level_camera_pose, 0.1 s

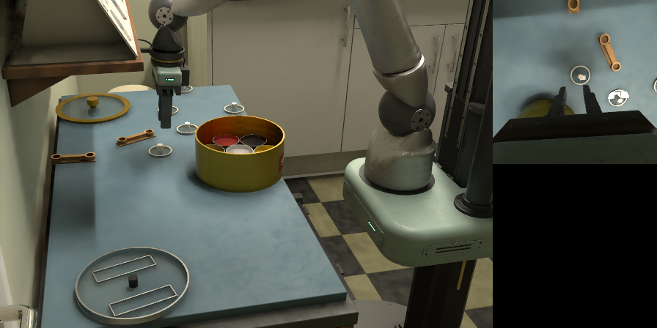R -160 527 1161, -8 100 -2, -23 0 97, 30. Base. Camera 1452, 1 48 88, 100 -2 0
R460632540492600498477500597030 B500500500

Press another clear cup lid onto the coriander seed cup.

R457638543493600499477500597030
